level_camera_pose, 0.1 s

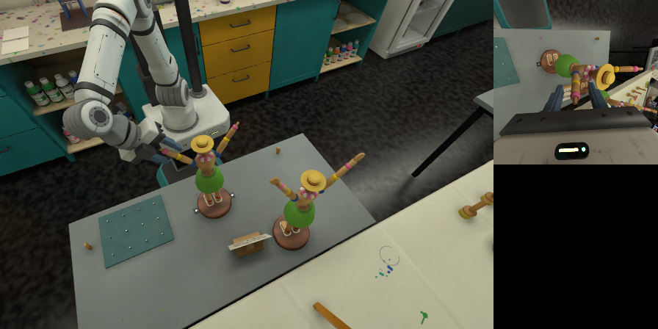R -206 551 422, 50 83 26, 74 -56 37, 48. Base. Camera 1662, 1 82 57, 100 -1 0
R449638355550583526574444537048 B500500500

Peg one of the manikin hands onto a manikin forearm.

R446633354
